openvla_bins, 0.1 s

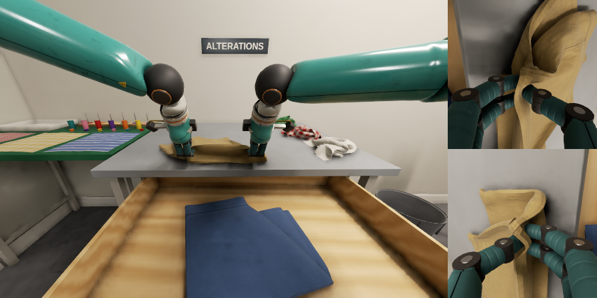R 95 -2 485, 0 50 86, 0 86 -50, 0, tips 0 -5 142, 12 9 145, -12 9 145. L -114 -2 484, -1 50 86, 0 -86 50, 0, tips 0 7 142, 12 -9 145, -12 -8 144. Base. Head 0 23. Camera 1001, 0 -92 -39

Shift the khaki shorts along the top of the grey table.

128 134 124 126 128 128 0 128 128 128 128 128 128 128 128 128 128 133 125 126 128 127 0 128 128 128 128 128 128 128 128 128 128 128 128 128 128
